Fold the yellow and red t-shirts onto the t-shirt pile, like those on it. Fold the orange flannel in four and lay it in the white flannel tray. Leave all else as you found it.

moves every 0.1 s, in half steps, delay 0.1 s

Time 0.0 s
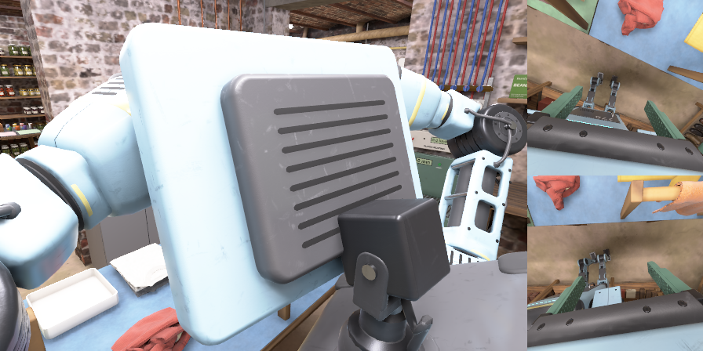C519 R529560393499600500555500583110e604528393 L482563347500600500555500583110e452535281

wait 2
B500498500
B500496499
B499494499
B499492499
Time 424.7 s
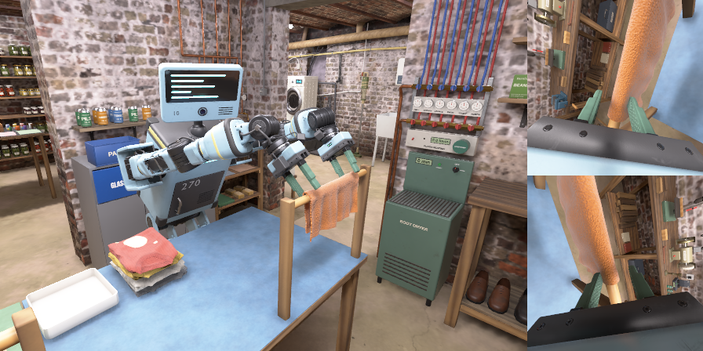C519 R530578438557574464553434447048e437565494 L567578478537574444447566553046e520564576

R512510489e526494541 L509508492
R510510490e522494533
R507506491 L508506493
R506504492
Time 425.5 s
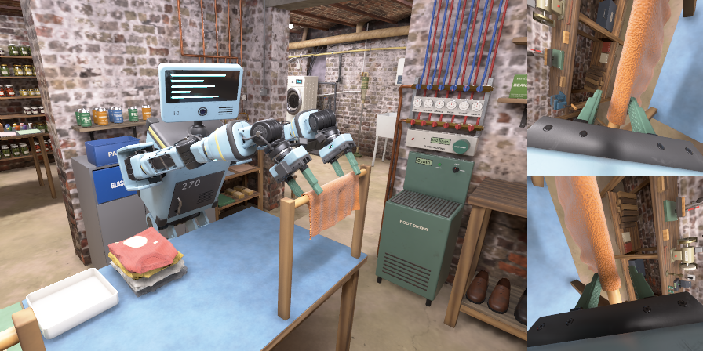C519 R532580437557574464553434447048e441564499 L568579477537574444447566553046e519564575

hold
hold
hold
hold
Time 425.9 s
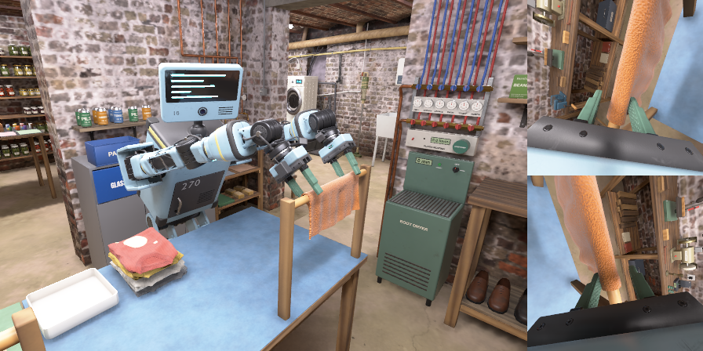C519 R532580437557574464553434448048e441564499 L568579477537574444447566553046e519564575

hold
hold
R502498497498500499496e489506481 L502500497498500499496
R501500498e479508463 L501502498
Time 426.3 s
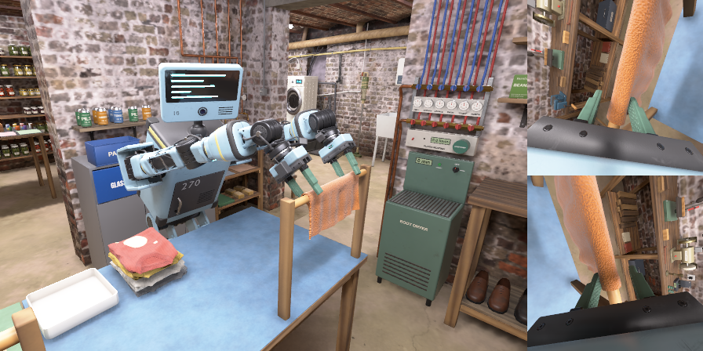C519 R532580437557574464553434448048e440565498 L568579477537574444447566553046e520564575

R501500498498500499496e476510466 L501502498497500498496
R500502500 L500502500
R500502500500500497496 L500504500497500500496
R497504500 L500504500
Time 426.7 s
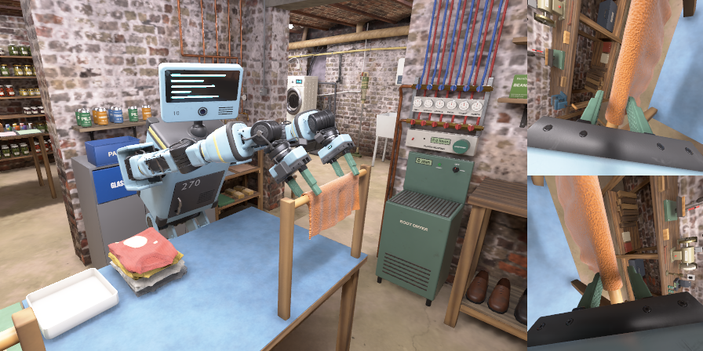C519 R531581438556574464553434448040e435567491 L567580478537574444447567553038e523565577

R499504502498500499496 L500504500500500500496
R498504503 L499504502
R498504503500500500496 L499504502498500499496
R496504502 L499504502
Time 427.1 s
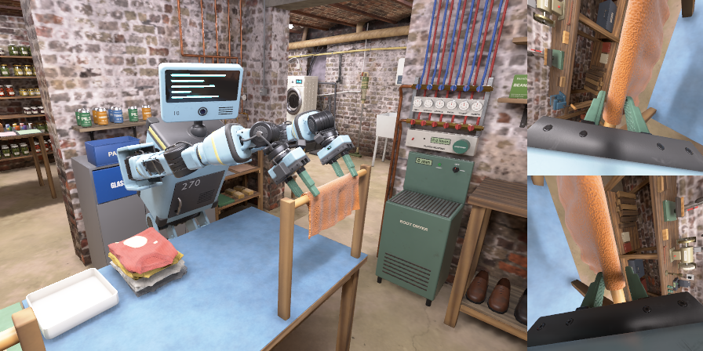C519 R531582438557573463553433448036e433568488 L567580478537574444447566553034e523565578

R499502502500500500496 L499502502500500500496
hold
R500500500500500500496 L500502500500500500496
hold
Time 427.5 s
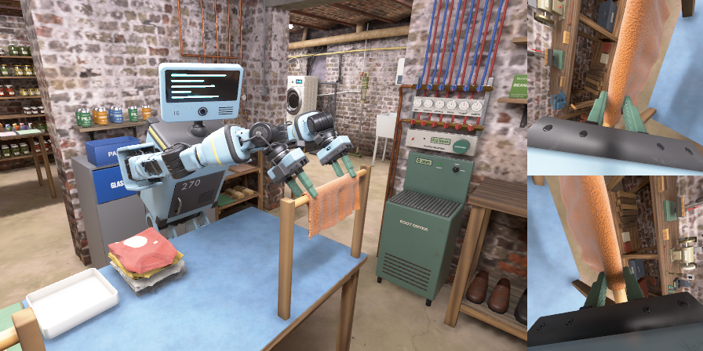C519 R530582438557573463553433448028e432568486 L567581478537574443447567552027e525565579

hold
R500502500500500500496
hold
hold
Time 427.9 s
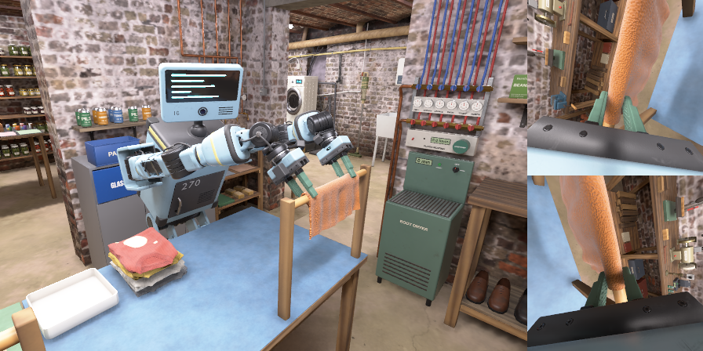C519 R530582438557573463553433448027e432568486 L567581478537573443447567552027e525565580

hold
hold
hold
hold
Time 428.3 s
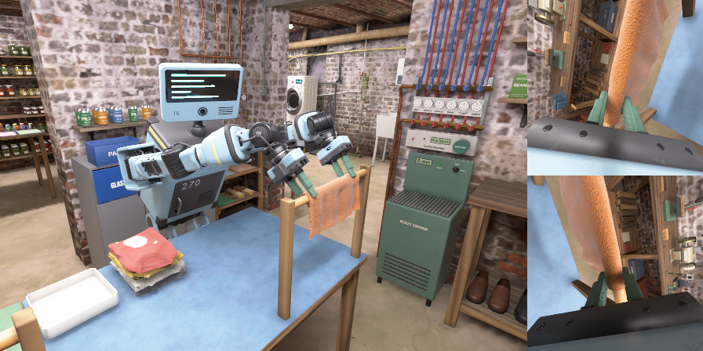C519 R530582438557573463553433448027e432568486 L567581478537573443447567552027e525565580

hold
hold
hold
hold
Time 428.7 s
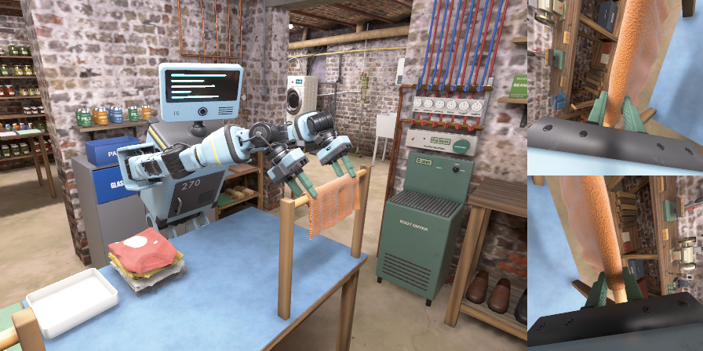C519 R530582438557573463553433448027e432568486 L567581478537573443447567552027e525565580

R500500500
R499498502 L500500500
R498498503 L499500502
R496496505 L499498502500500500506
R495494506 L498498503e500492503
R493492505 L498496503
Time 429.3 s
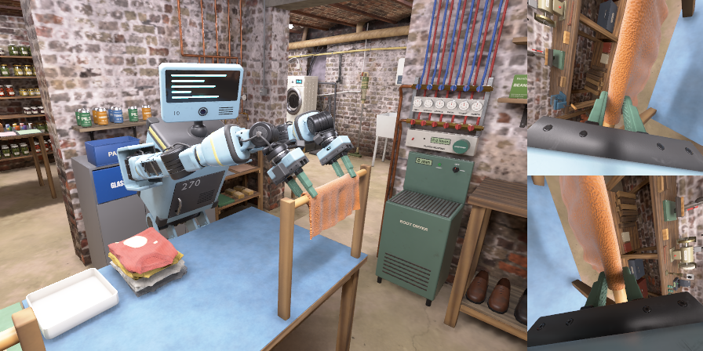C519 R530582438557573463553433448027e431569486 L567581478537573443447567552027e525565580

R492490507 L496496505
R493488509 L495494503
R493488509 L493492505
R493488509
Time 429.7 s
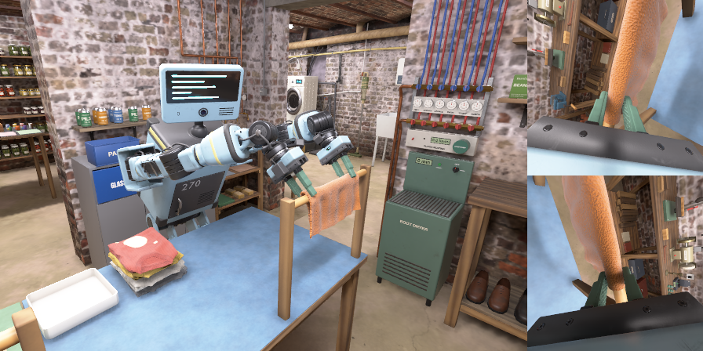C519 R530581439557573463553433448027e431568485 L566581478537574443447567552027e525564580

R494490508 L493492505
R492492507 L493492505
R493494505502500501496 L493494505
R496496502 L496496505500500500506
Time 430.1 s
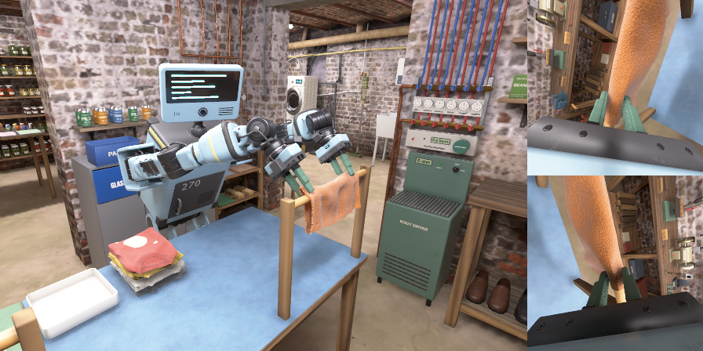C519 R528579440557573463553433448024e430568484 L565579479537573443447567552025e525564581

R498498503500500500496 L498496503
R498496503 L498498503502500501506
R498496503500500500496 L496496502
R498496503 L496496502500500500506
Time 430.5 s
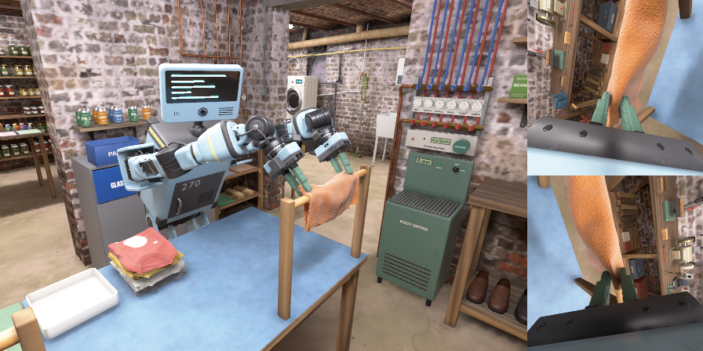C519 R528578441557573463553433448015e429567484 L565578480537573443447567552020e525563582

R498496503500500500496 L496496502
R498494503 L498496503500500500506
R498494503500500500497 L498494503
R496496502 L498496503500500500506
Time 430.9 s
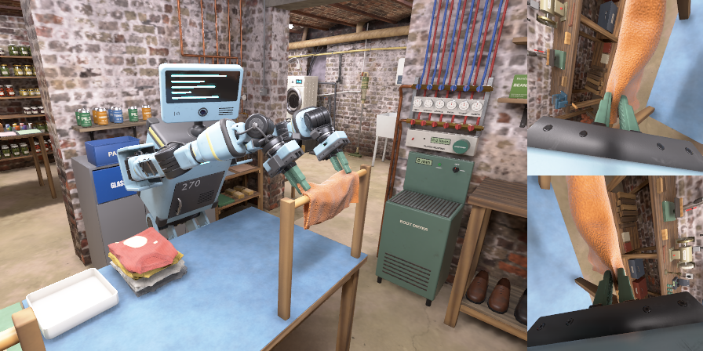C519 R527577442557573463553433448008e428567483 L564577481538573443447567552014e526563582

R497496500500500500497 L498496503
R499496502 L498496503500500500506
R498494503 L498494503
R496494505e492490497 L498494503
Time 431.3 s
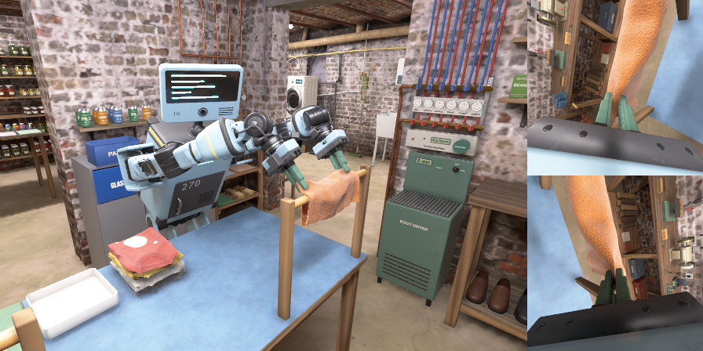C519 R527576442557574463553433448006e428567483 L563576481538573443447567552012e526562583

R498496503 L498494503
R496496502500500500506 L498496503
R498498503 L496498502
R498496503 L496496502
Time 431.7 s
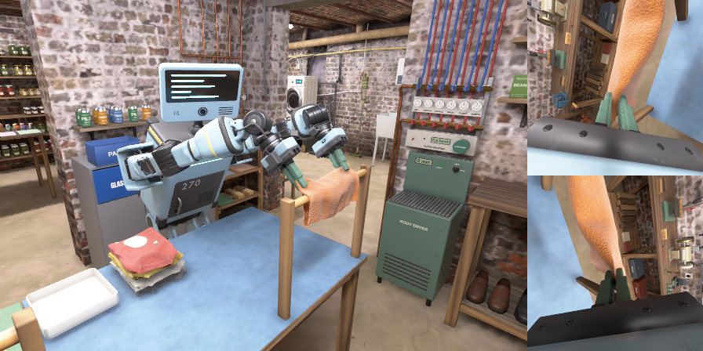C519 R526575443557573463553433448006e426565482 L563575482538573443447567552012e526561584

R498496503 L498496503
L498496503
R499498502
hold
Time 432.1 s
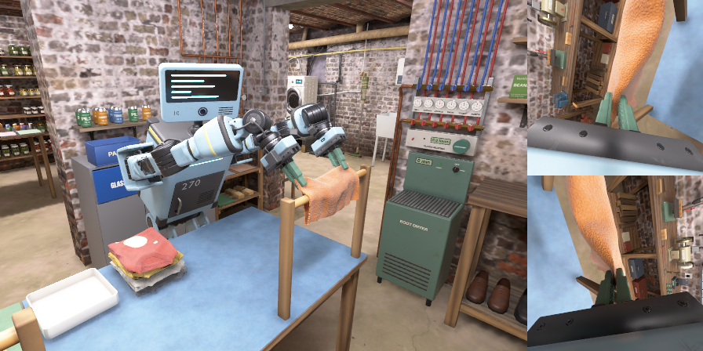C519 R525574443557573463553433448006e426565482 L562575483538573443447567552012e527561585

hold
hold
hold
hold
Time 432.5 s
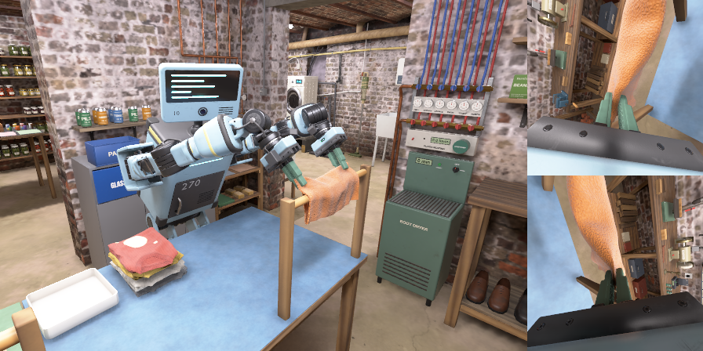C519 R525574443557573463553433448006e426565482 L562575483538573443447567552012e527561585

hold
hold
R500500500500500500492 L500500500500500500492
hold
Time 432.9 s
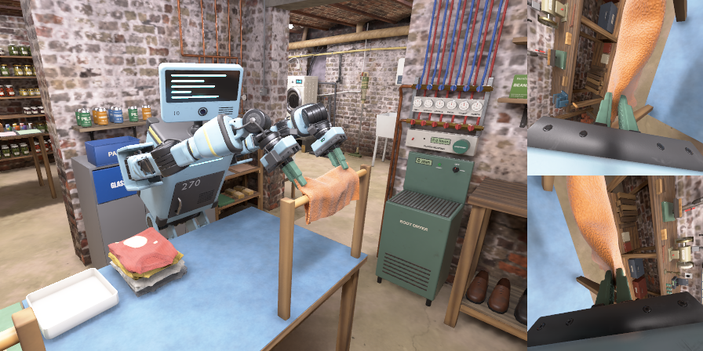C519 R525574443557573463553433448006e426565482 L562575483538573443447567552012e527561585

L500500500500500500496
hold
hold
hold
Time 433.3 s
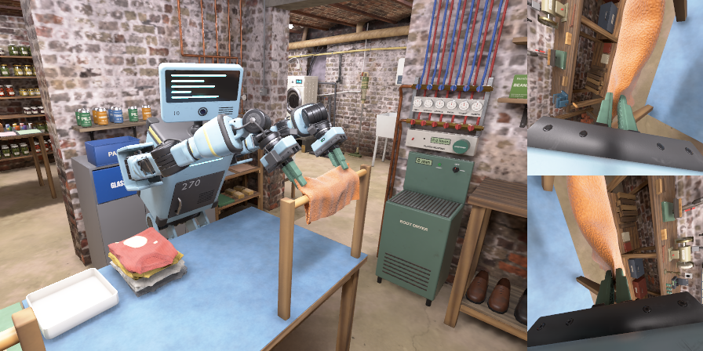C519 R525574443557573463553433448005e426565482 L562575483538573443447567552011e527561585

hold
hold
hold
hold
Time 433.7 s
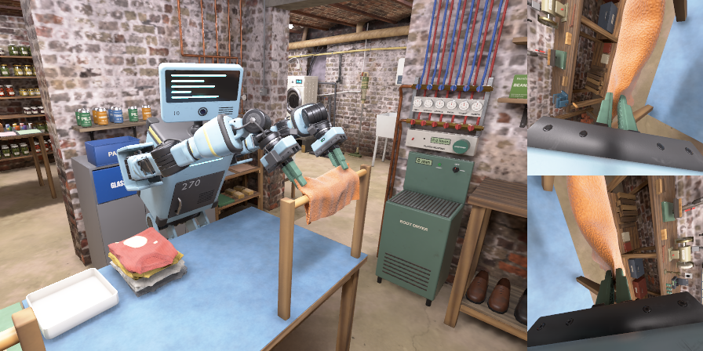C519 R525574443557573463553433448005e426565482 L562575483538573443447567552011e527561585

hold
hold
hold
hold
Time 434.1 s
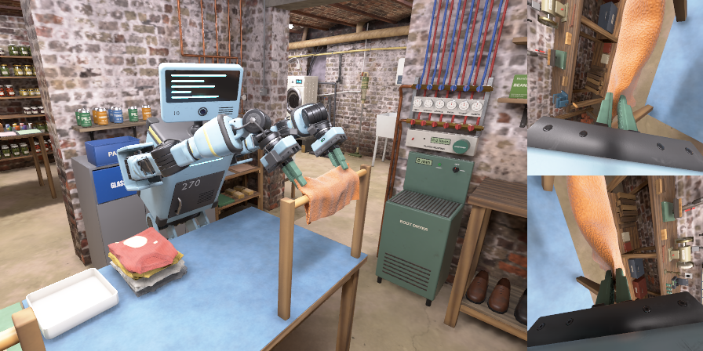C519 R525574443557573463553433448005e426565482 L562575483538573443447567552011e527561585

hold
hold
hold
hold
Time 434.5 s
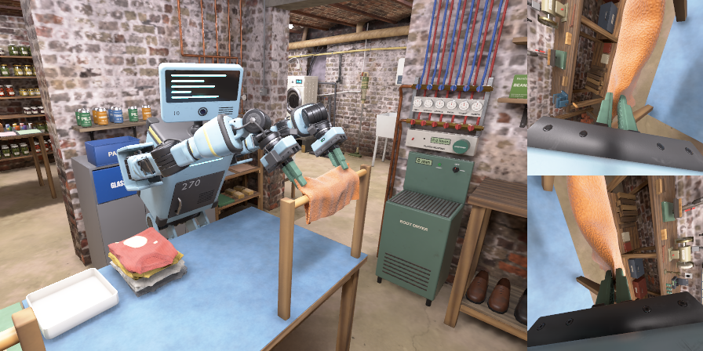C519 R525574443557573463553433448005e426565482 L562575483538573443447567552011e527561585

hold
hold
hold
hold
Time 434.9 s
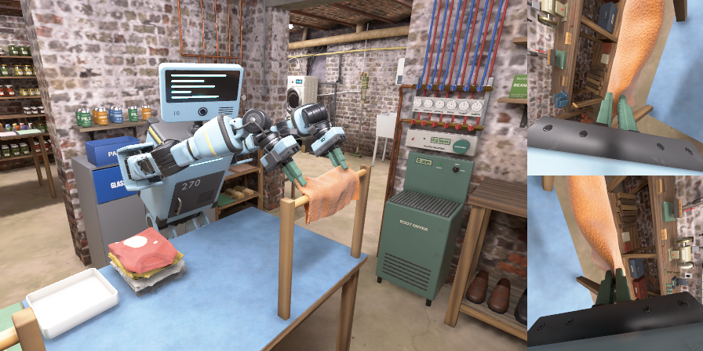C519 R525574443557573463553433448005e426565482 L562575483538573443447567552011e527561585

hold
hold
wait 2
R496492502 L496490502
R493482505 L492480507
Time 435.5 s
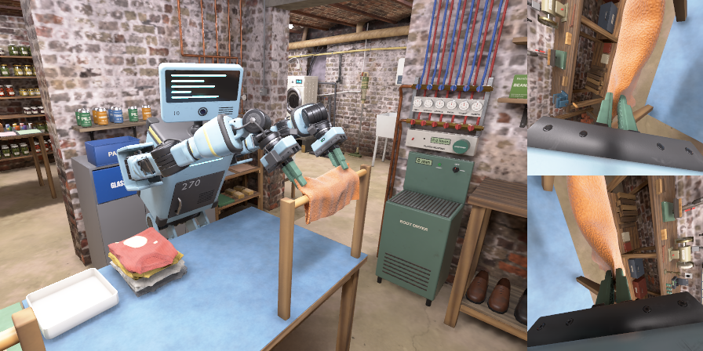C519 R525574443557573463553433448005e426565482 L562575483538573443447567552011e527561585

R488472511 L486470512
R485466516 L482464516
R481462518 L479464519
R478466518 L478466521
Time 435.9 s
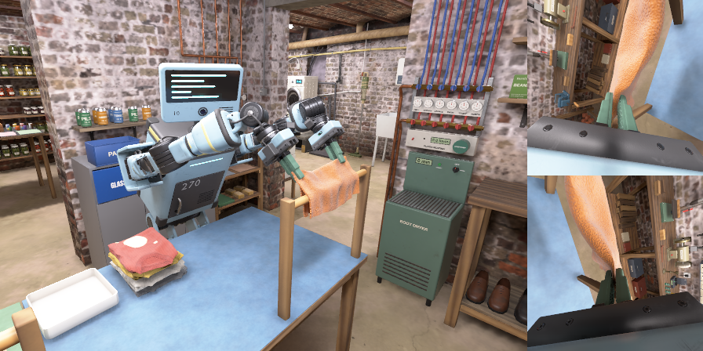C519 R523569446557573463553433448005e424562482 L559569485538573443447567552011e526558586

R477468523502500501500 L478468521502500501500
R476470524503500502500 L474470523503500502500
R473474524503500505500 L472470526505500504500
R472476526503500505500 L470474528503500505500e498476516
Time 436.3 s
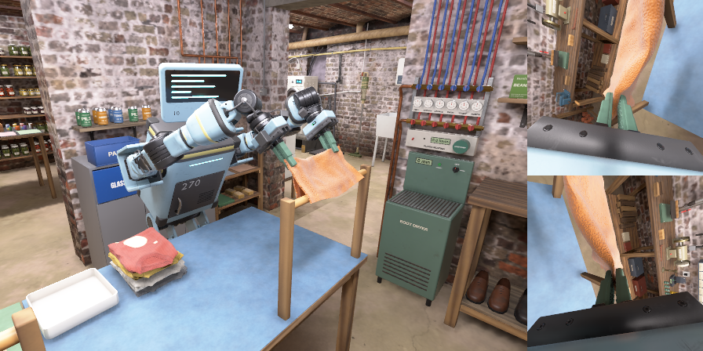C519 R517561451556575464553434447005e420558481 L553561490537574444447566553011e526553590

R470478528505500504500 L472476529505500507500
R469480529506500505500 L472480529506500505500
R468482531505500507500 L469482529506502505500
R468486534507500508500e483482499 L468488531507502508500
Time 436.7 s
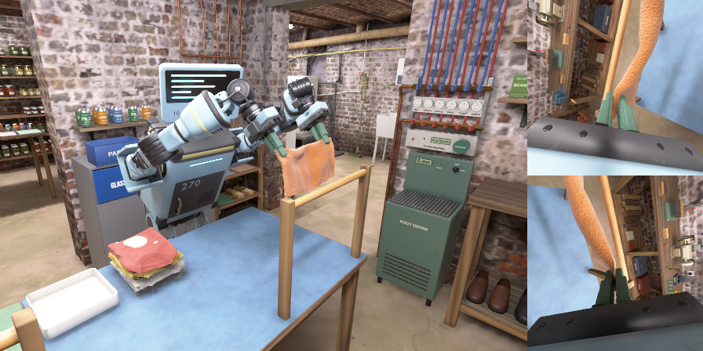C519 R512556456554577466555437445005e418556480 L548556496534577447444562555011e526550593

R467496532510500510500 L467496535510500510500
R465506534514500514500 L465506534513500513500
R467518532516500515500 L465518531514500514500
R469524529515500517500 L470524528515500517500
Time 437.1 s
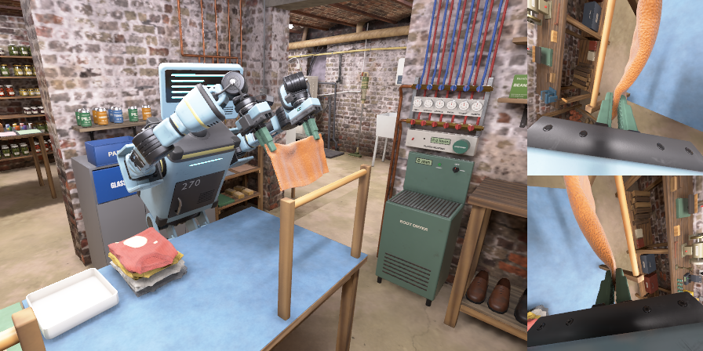C519 R504555464548583472560446441005e415553480 L540555503528583452441554559011e527548596

R478526521513500513500 L478524521513500513500
R487520513508500509500 L486520514508500509500
R492512507 L492512507
L499504502502500501500
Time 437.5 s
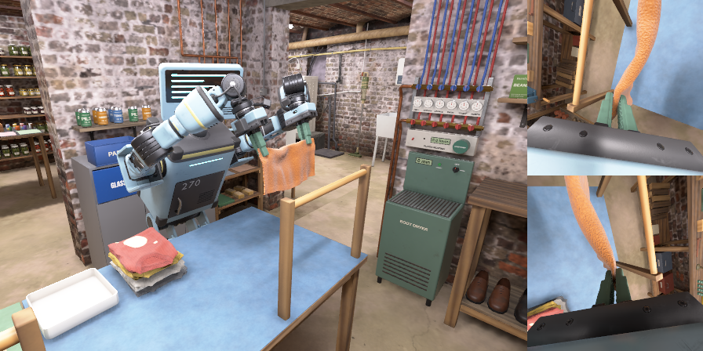C519 R499560469540590480564457436005e414555478 L535560509520590460436542564011e528549597

R500500500502500501500
hold
R500500500
hold
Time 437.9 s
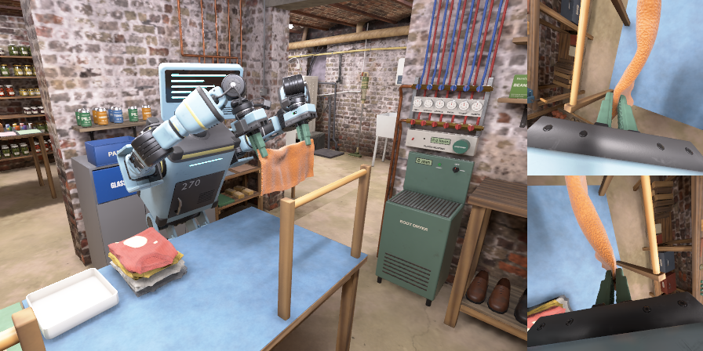C519 R499561469539590481565458436005e414555478 L535560509520590461436542564011e528549597

hold
hold
hold
hold
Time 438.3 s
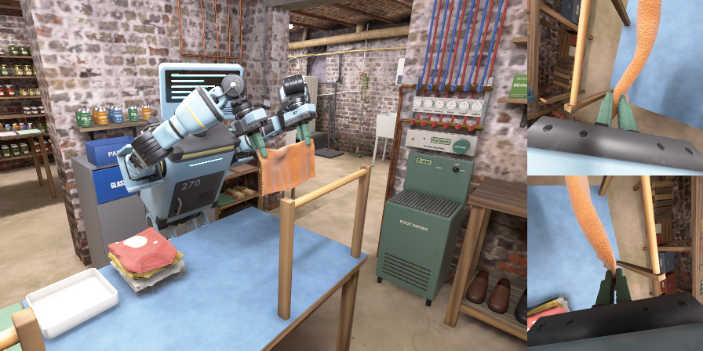C519 R499561469539590480565458436005e414555478 L535560509520590461436542564011e528549597

hold
hold
hold
hold
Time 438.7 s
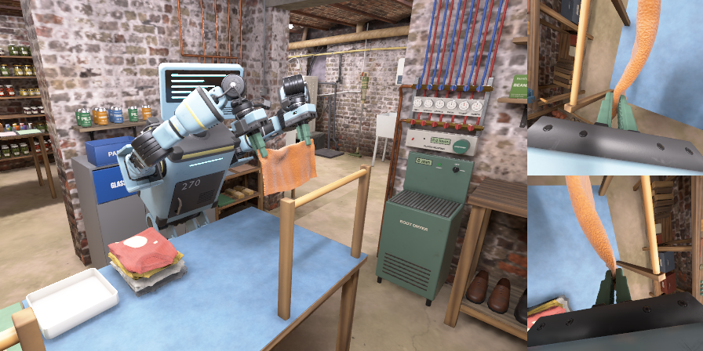C519 R499561469539590480565458436005e414555478 L535560509520590461436542564011e528549597

hold
hold
hold
hold
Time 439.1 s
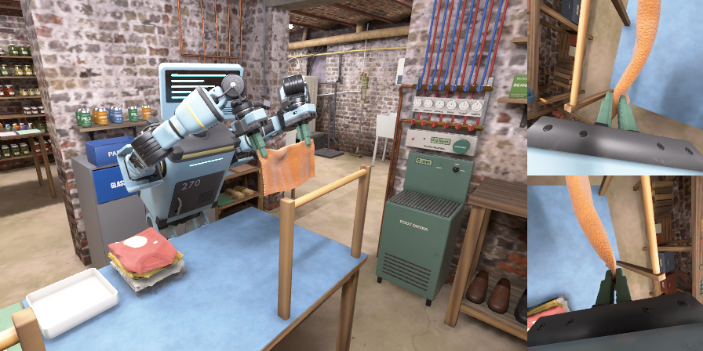C519 R499561469539590480565458436005e414555478 L535560509520590461436542564011e528549597

hold
hold
hold
hold
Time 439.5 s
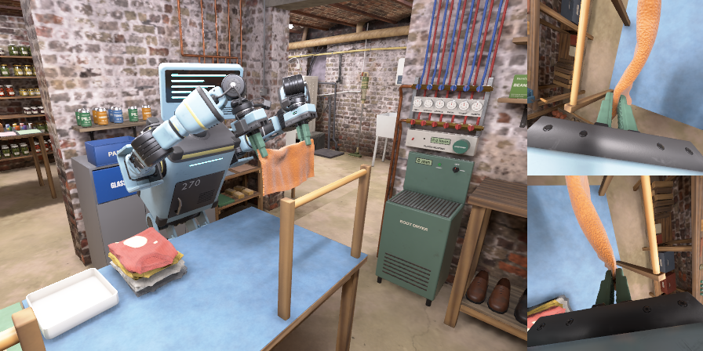C519 R499561469539590480565458436005e414555478 L535560509520590461436542564011e528549597

hold
hold
hold
hold
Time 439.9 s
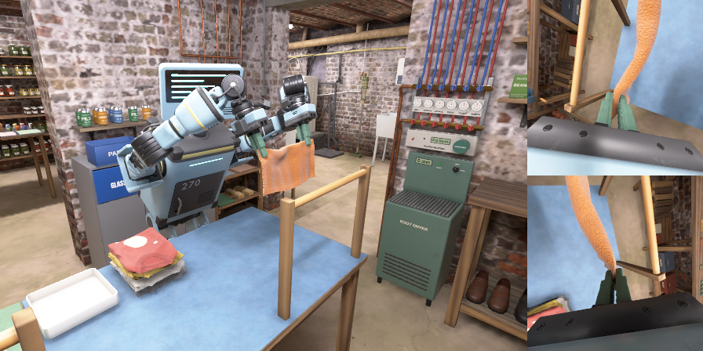C519 R499561469539590480565458436005e414555478 L535560509520590461436542564011e528549597

hold
hold
hold
hold
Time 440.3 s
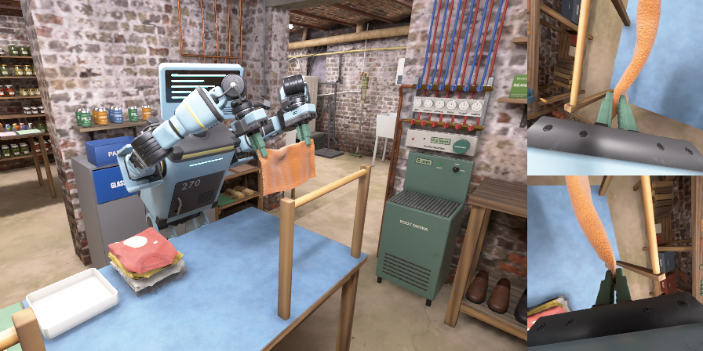C519 R499561469539590480565458436005e414555478 L535560509520590461436542564011e528549597

hold
hold
hold
hold
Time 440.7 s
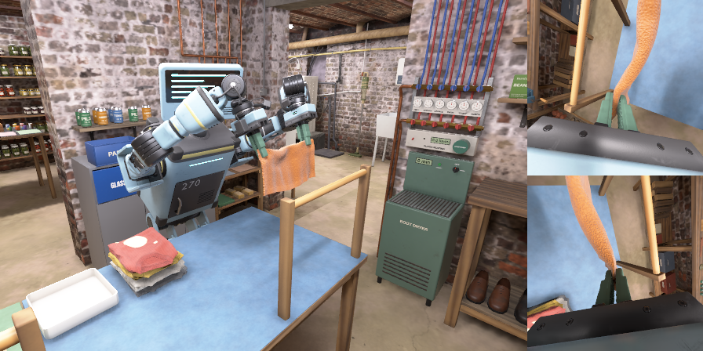C519 R499561469539590480565458436005e414555478 L535560509520590461436542564011e528549597

hold
hold
hold
R504512501500498500500 L501512506500498500500e505500509
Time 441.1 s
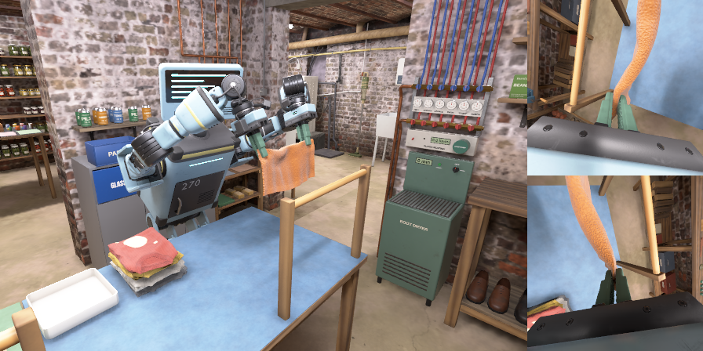C519 R499561469539590480565458436005e414555478 L535560509520590461436542564011e528549597

R510526503502494501500 L503526510500494500500e512506517
R516542502503492502500 L504540514500492503500e519514521
R519552505503490502500 L505552519502490504500
R521558506502490501500 L504556521502490504500
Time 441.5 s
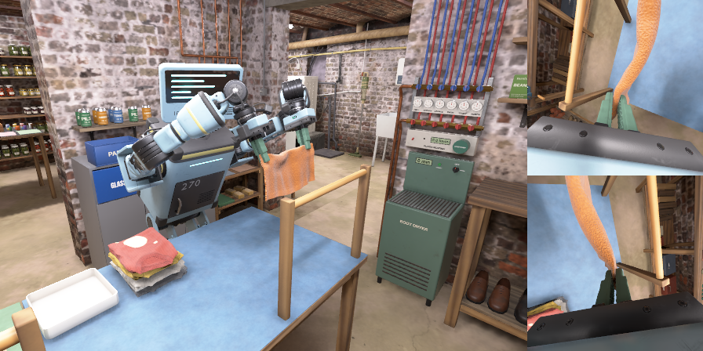C519 R501567470539590483568459439005e415560476 L536567511521590462432541561011e532552602

R522558505502488501500 L504558521503490502500
R521556506502488504500 L504556521503490502500
R521556506502488504500e505524497 L504556521503488502500
R521556506502488504500 L503558522502488504500e517520524
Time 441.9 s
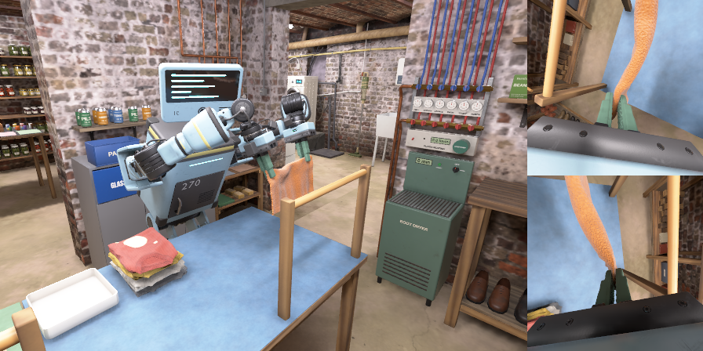C519 R506579471539591487573461444005e417566475 L537578515522591465428539557011e536557605

R519554505503488502500 L501556521502488504500
R519556508503486502500 L499556520503488502500
R518558506503486502500 L501558518503488502500
R518558506502486504500 L501556518502486504500
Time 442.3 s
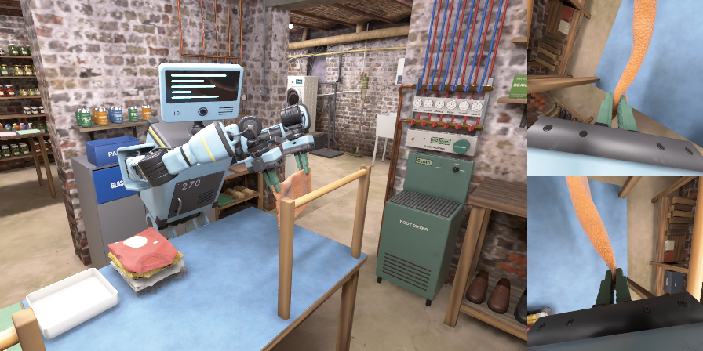C519 R510591472538592492579463450005e419572474 L537591520523592469422537550011e539561610

R515558510502486504500 L498558519502486504500
R515556510502488501500 L496558518502488501500e510520516
R514556508500488500500 L495558516502488501500e509516517
R514558508500488500500 L495556516502490501500
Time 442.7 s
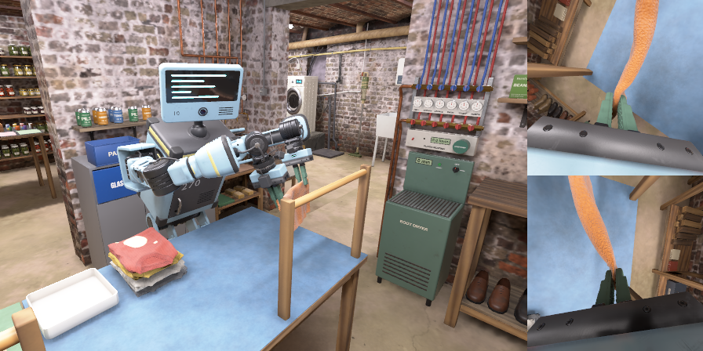C519 R514606474537593498584466459005e421581474 L536606524525593473416534541011e542568613

R515558510500488500500 L495558516500490500500
R515558510500490500500 L495558516500490500500
R514558508500490500500 L494556518500490500500
R514556508500488500500e508522503 L492558517500488500500
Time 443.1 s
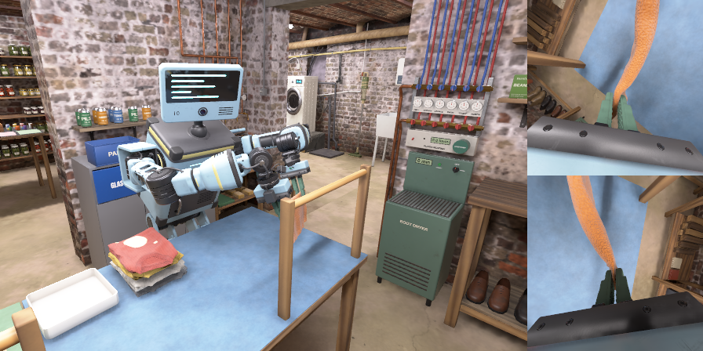C519 R517617476537593501587466465005e423586474 L535617528526593475413534535010e544572615

R513556510500486500500 L489558517500488500500
R508554509498486499500 L486554517500488500500
R501552506500488497500 L481552518500488497500e503514500
R485544506499494494500 L473546514498492493500e501508493
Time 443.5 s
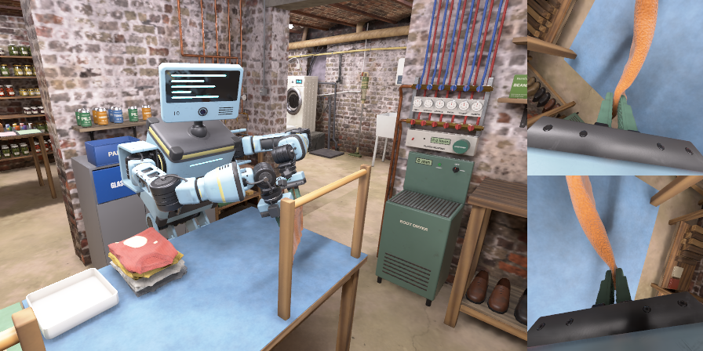C519 R520631478537593504590465475005e423594475 L533631532529593477410535526010e545578616

R468540508497498490500 L464538510497498490500
R457534509497500488500 L460534509497500490500
R453534511499500489500 L458534508497500490500
R456534514497498488500 L457534509497500488500
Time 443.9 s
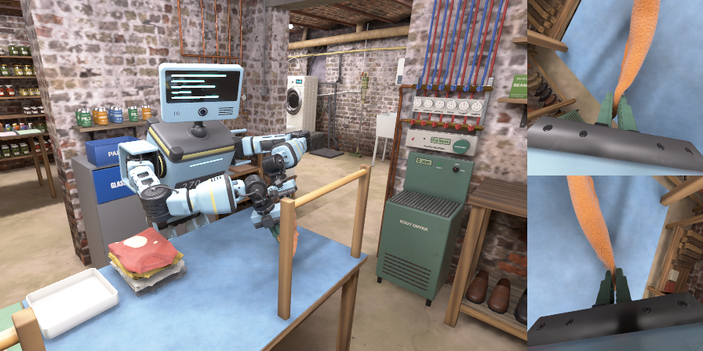C519 R513640480544590503588458477005e411601468 L525639534536590476412541523010e545580612

R459536513497498485500 L459536511497500485500
R457536512497500485500 L459536511497502485500
R457536509497500485500 L456536511497502485500
R459534511497500485500 L457536512497500485500
